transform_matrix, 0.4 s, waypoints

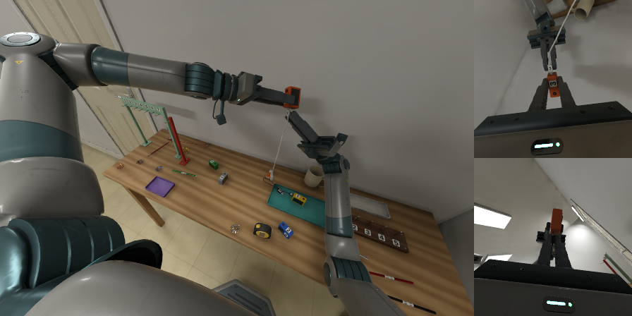R 598 66 456, -11 75 66, 55 60 -59, 10. L 612 95 495, 57 -78 -28, 55 61 -58, 25. Base. Head 25 45. Camera 129 36 715, 64 30 -71, 42 -91 0
right matrix: 0.829 0.549 -0.108 0.598 -0.297 0.596 0.746 0.066 0.474 -0.586 0.657 0.456; gripper: 0.010
left matrix: -0.618 0.545 0.566 0.612 -0.176 0.606 -0.776 0.095 -0.766 -0.579 -0.279 0.495; gripper: 0.025
base: 0.000 0.000 0.000
head: 0.435 0.787

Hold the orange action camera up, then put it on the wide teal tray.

right matrix: 0.829 0.549 -0.106 0.606 -0.299 0.595 0.746 0.069 0.473 -0.587 0.657 0.465; gripper: 0.000
left matrix: -0.620 0.543 0.567 0.612 -0.173 0.610 -0.773 0.095 -0.766 -0.577 -0.285 0.494; gripper: 0.000
